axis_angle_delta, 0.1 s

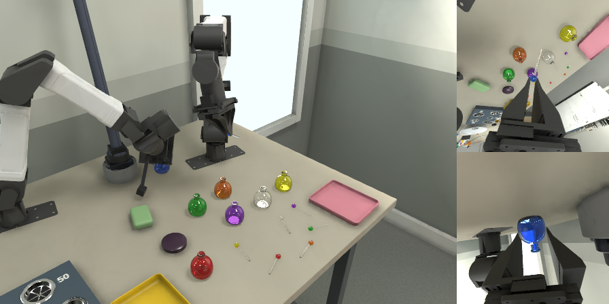R 48 113 32, -64 49 -59, -61 -79 0, 48. L 230 243 186, 33 1 -94, 75 60 27, 11. Camera 966 -212 637, -73 45 -51, 53 85 0

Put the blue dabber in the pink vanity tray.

right position: 0.0 0.0 0.0; gripper: 4.6
left position: 3.8 2.5 -0.6; rotation: 0.66 0.51 -0.55 6.7; gripper: 0.7
